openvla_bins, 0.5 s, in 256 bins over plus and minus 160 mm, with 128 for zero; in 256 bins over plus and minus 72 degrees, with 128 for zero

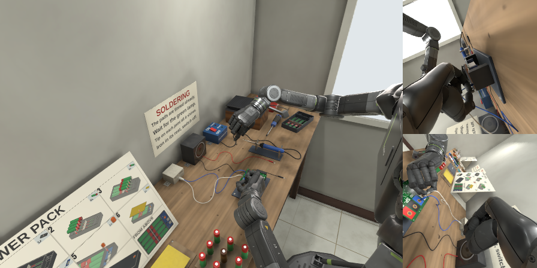R 136 16 903, -45 78 44, -55 15 -82, 0, tips 25 44 80, 17 46 124, 6 44 75, -10 40 66, -22 39 60. L 152 172 848, -41 -17 90, -89 31 -35, 0, tips 15 -38 106, 19 -53 109, 7 -45 63, -10 -43 57, -22 -41 51. Base. Camera 1487, -7 -82 -56

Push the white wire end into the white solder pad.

126 125 133 126 131 130 0 128 128 128 128 128 128 128 128 128 128 128 128 128 128 128 128 129 128 128 128 128 0 128 128 128 128 128 128 128 128 128 128 128 128 128 128 128 128 128 128
